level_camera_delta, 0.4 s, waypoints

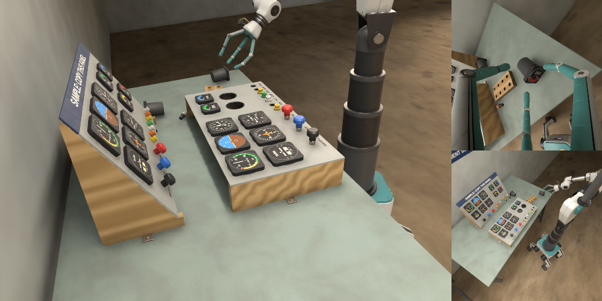R -27 507 1579, -68 67 -29, 62 74 26, 85, tips 0 -49 199, 42 25 200, -42 24 200. Base. Camera 1392, -4 53 85, 100 8 0

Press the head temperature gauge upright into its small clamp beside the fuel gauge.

R474534488499501499482t500510500i491495500m509495500 B500500500
